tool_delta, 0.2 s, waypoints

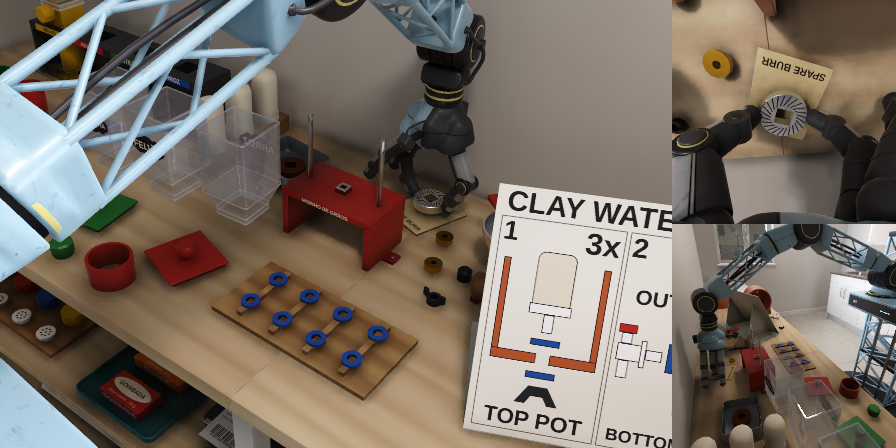R 179 691 1031, -1 100 0, -71 0 71, 51, tips 0 -38 175, 30 113 166, 0 36 178, -30 108 170. Camera 728, 1 59 80, 100 -2 0

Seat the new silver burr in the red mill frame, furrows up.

R506521461500500501486t500517496i500492505m500474492r500501499
